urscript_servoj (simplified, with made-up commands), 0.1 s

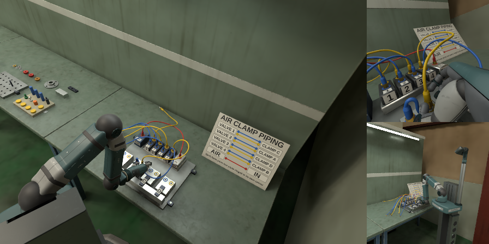R joints 80 59 134 -84 61, 176 -471 69, 63 -56 -55, -57 -80 16, 16, tips 17 25 105, 17 68 107, 6 44 74. Torso joints 700. Base. Camera -521 -116 1156, 54 -48 -70, -60 -80 9
servoj([1.4049, 1.0304, 2.3415, -1.4577, 1.0609])
rq_move(212)
set_thumb([0.017, 0.025, 0.105])
set_index([0.017, 0.068, 0.107])
set_middle([0.006, 0.044, 0.074])
set_torso([0.700])
set_base([0.000, 0.000, 0.0000])

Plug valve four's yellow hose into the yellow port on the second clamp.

servoj([1.4049, 1.0259, 2.3425, -1.4436, 1.0519])
rq_move(200)
set_thumb([0.012, 0.020, 0.106])
set_base([0.000, 0.000, 0.0004])
